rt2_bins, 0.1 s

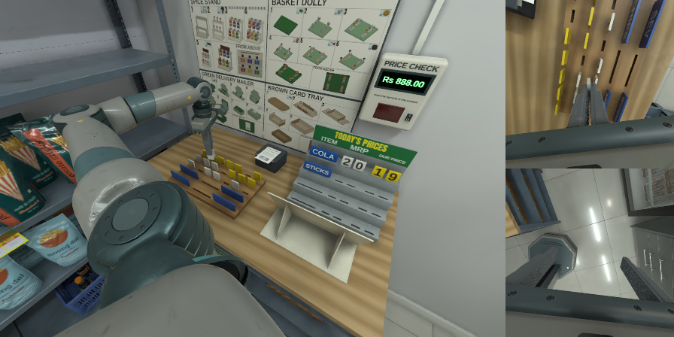R 457 -390 351, 0 0 -100, 0 -100 0, 128. L 313 748 148, 0 0 -100, -70 -71 0, 5. Base. Head 57 41. Camera 98 73 640, 41 64 -65, 84 -54 0

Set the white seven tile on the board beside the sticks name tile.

0 128 128 128 128 128 128 0 135 120 130 128 128 143 255 128 128 128 128 128
